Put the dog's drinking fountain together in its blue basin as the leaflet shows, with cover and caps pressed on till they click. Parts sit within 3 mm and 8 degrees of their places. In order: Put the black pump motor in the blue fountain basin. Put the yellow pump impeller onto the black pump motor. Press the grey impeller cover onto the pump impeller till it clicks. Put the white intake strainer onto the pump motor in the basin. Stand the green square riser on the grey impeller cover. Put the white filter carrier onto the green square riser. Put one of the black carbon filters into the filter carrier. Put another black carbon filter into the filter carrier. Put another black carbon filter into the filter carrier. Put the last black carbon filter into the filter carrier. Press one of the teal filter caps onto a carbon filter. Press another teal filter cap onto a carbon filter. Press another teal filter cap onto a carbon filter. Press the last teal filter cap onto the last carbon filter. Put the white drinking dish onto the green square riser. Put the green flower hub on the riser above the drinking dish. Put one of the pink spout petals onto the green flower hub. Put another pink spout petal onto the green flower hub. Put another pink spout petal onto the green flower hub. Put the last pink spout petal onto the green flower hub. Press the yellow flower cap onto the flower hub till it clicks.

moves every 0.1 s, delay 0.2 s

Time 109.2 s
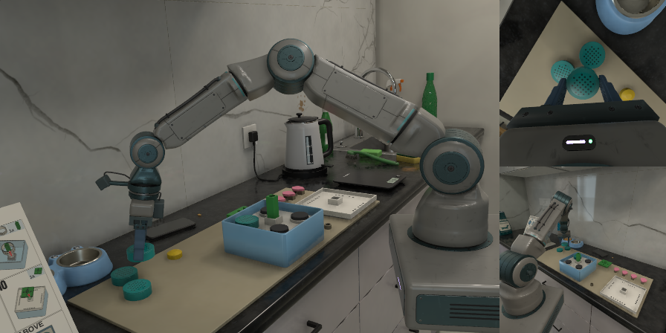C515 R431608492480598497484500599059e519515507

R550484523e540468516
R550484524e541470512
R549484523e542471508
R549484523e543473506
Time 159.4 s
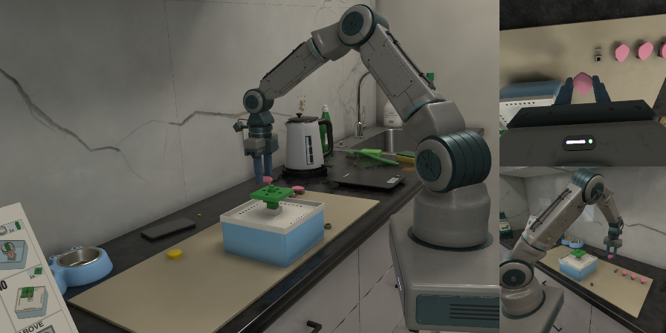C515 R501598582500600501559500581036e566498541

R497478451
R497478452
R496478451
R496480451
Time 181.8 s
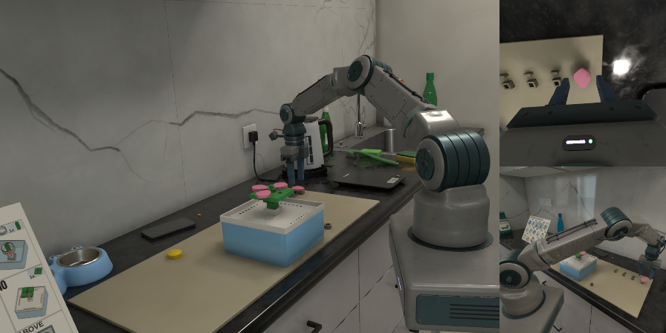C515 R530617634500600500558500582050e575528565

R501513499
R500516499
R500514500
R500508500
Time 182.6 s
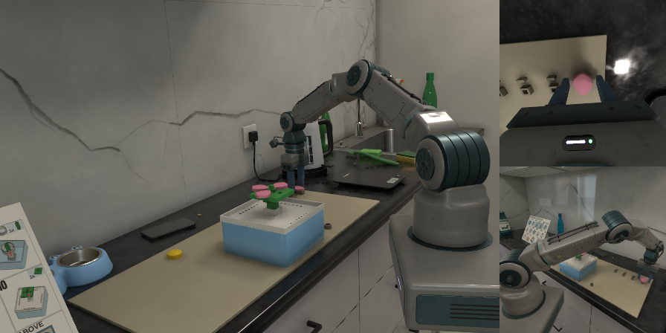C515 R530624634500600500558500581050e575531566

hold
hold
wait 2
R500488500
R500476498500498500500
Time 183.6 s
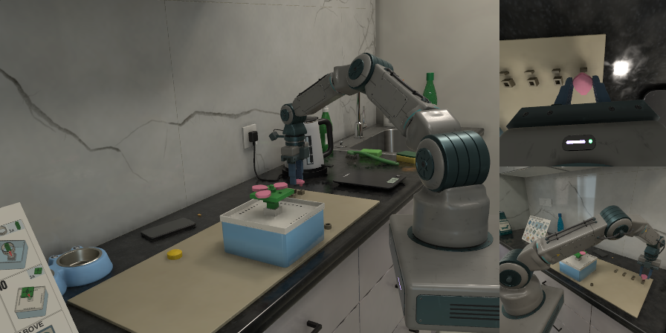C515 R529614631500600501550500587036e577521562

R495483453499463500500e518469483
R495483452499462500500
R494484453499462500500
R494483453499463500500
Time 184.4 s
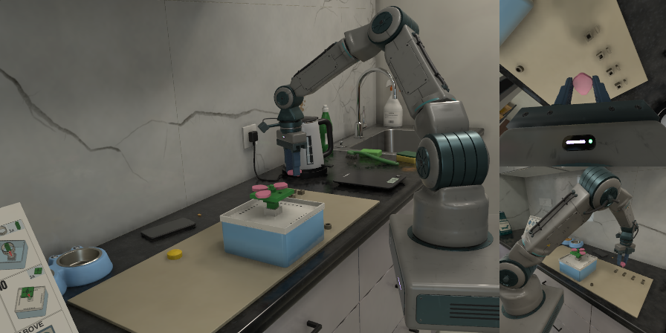C515 R524598595500600500454500589036e587499548

R495483453499463500500e511486485
R494483454500462500500
R494483454500462500500
R494484453500463500500
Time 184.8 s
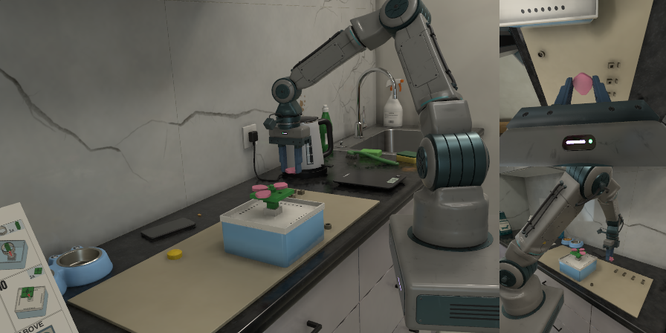C515 R521591575500600500414499551036e592492541

R495484454500463500500
R495484454500462500500e508494490
R494483454499462500500e508497494
R494483454499463500500e506497496
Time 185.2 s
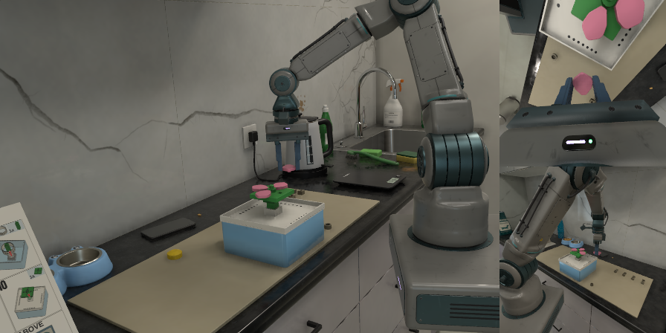C515 R518584555499600502400499498036e595486533

R494485454500463500500e504499498
R495488455500464500500
R495501463500470500500
R496514473500478500500
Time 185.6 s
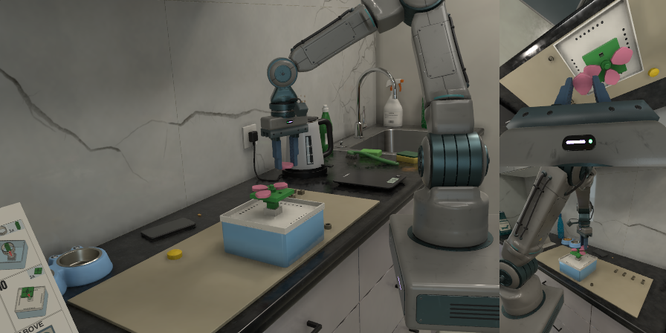C515 R515577536498600502416499445036e597485530

R498522485499487500500
R499521494
R500513499500499500500
hold
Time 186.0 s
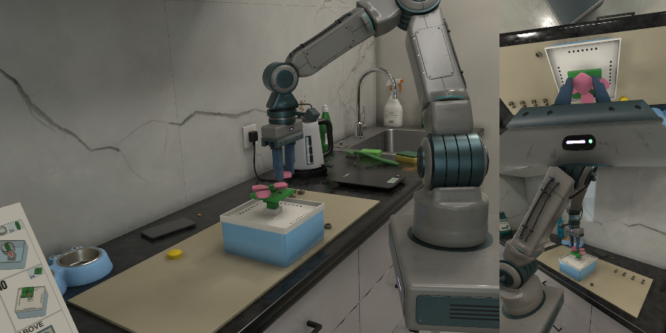C515 R513581523498600501440500420036e594487534

hold
R501500500
hold
hold
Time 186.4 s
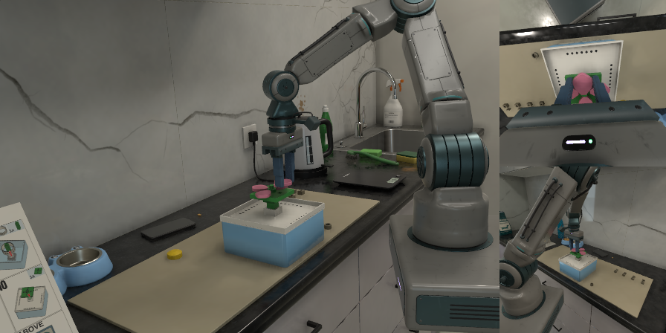C515 R513584523498600501441500419036e593488535

hold
R500505500
R500510500499500500500
R500510500
R500508500
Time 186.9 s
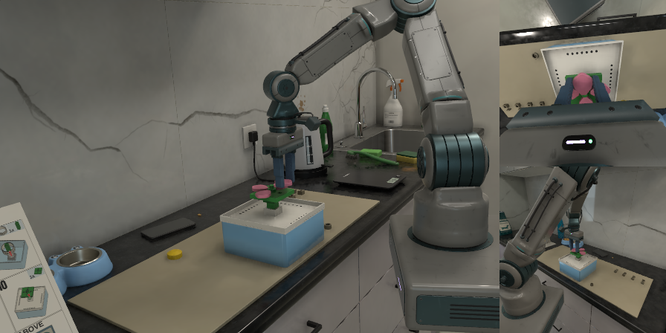C515 R513585523498600501441500420036e592488535

R500507499
R500507499
hold
R500501500
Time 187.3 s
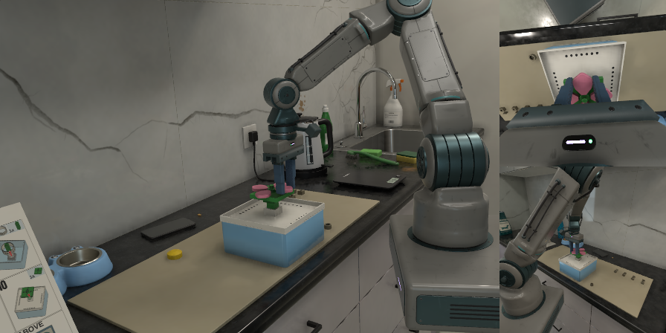C515 R513589523498600500441499419036e591489536

R500500500
hold
R500500500500500500510
R500500500500500500508
hold
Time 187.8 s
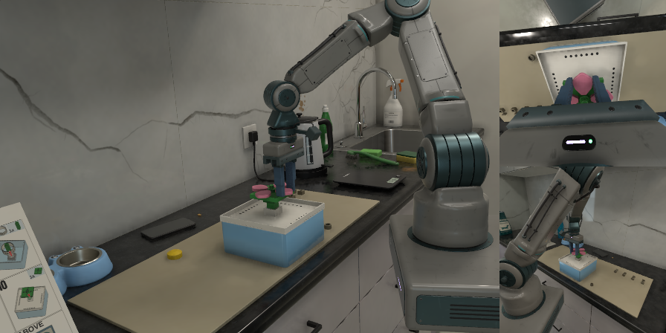C515 R513590523498600500441499419036e590489537

hold
hold
hold
R499488500500501500500
R497477500500504500500
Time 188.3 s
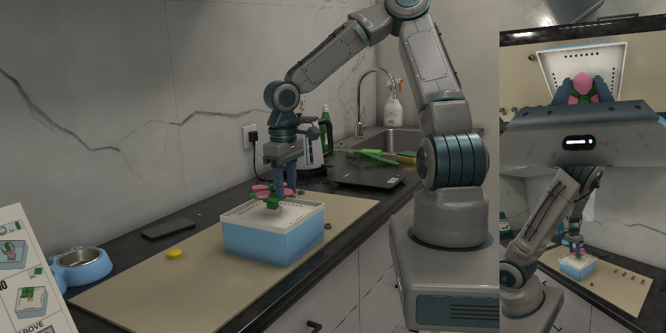C515 R513590523498600500441499419044e590489537

R488475499500515500500
R478482499500528500500
R471492499500535499500
R470501499500538500503
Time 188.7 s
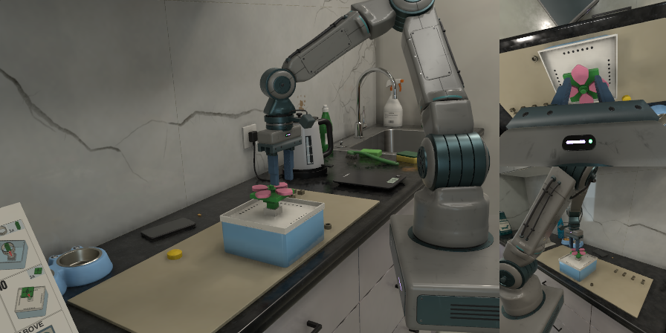C515 R510582523498600500429499429044e591487533

R470506500501538500500
R470506500501538500500
R469506499501539500500
R469506499501539501500e470508497
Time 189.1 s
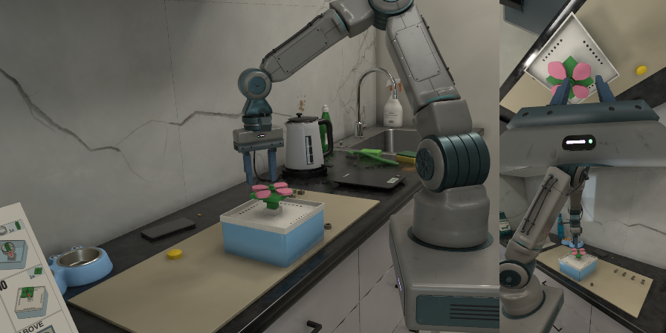C515 R497583523499600501403500477047e578485528

R470506499500538501500
R470506500500538500500
R470506500500539500500
R469506499501539501503
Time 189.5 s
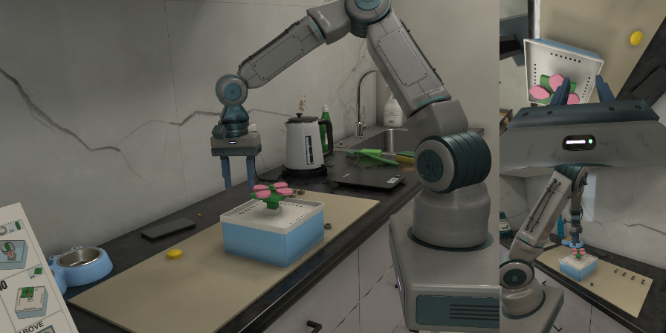C515 R484585523500600501406500533047e565488526

R470506499501538501500
R470506499500538501500
R469506499500539501500
R469506499500539501500e474515494
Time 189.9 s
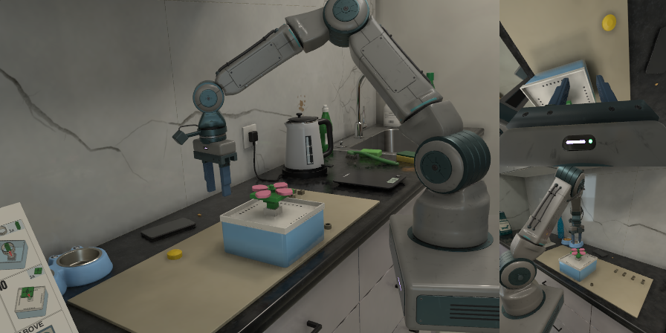C515 R471588523501600501439499579050e553492523

R469506499500538500500
R470506500500538500500
R469506499500538501500
R470508499501538501500
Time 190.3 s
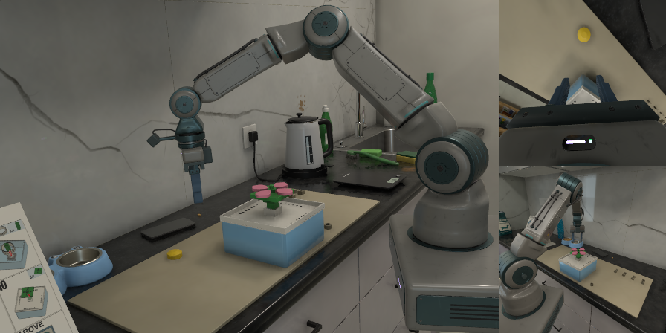C515 R458591523501600500491500600050e541499521

R472515499501536501500
R475523499500532501503
R483529500500522500500
R490533500500513500500
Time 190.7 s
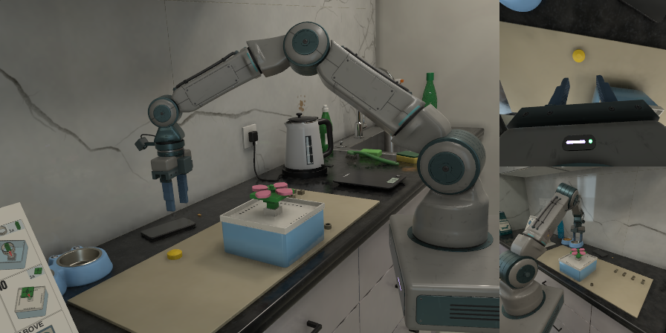C515 R446596522500600500544499590050e530507516

R495535500500506501500e489517505
R498535501
R500531501
R501525500500500500500
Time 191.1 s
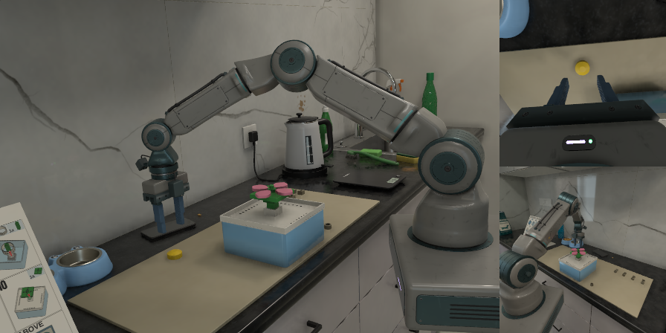C515 R442610523500600500559500581053e523515515

R501514499
R500504499
hold
hold
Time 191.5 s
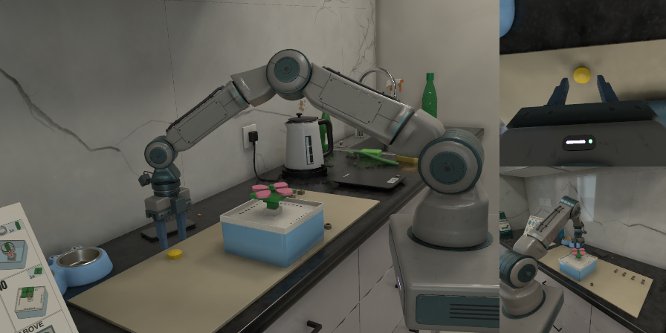C515 R442619523500600500559500581053e520520517

R500508500
R500515500
R500519500
R500516500
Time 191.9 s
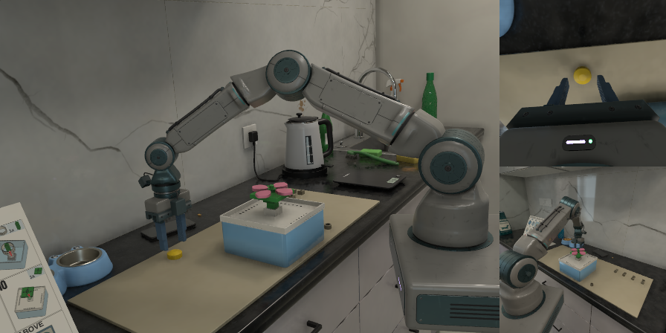C515 R442621523500600500559500581053e520520517

R500509500
hold
R500500500
R500500500500500500472
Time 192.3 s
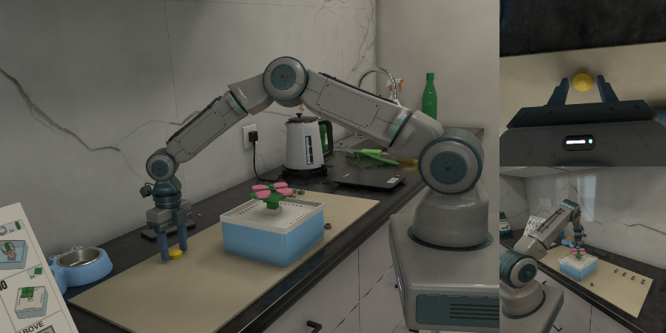C515 R442626522500600500559500581053e518524517

hold
hold
hold
hold
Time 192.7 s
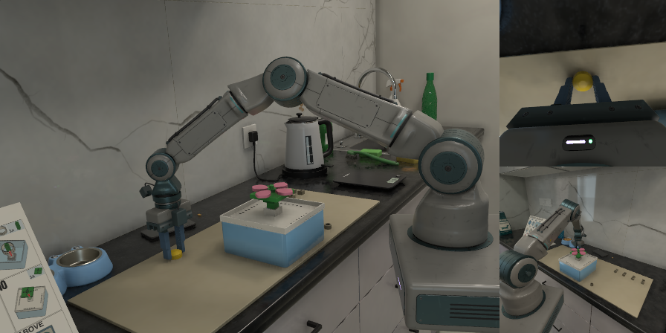C515 R442626522500600500559500581036e518524517

hold
R501488500
R501475500
R502460500
R505453501
R517454503
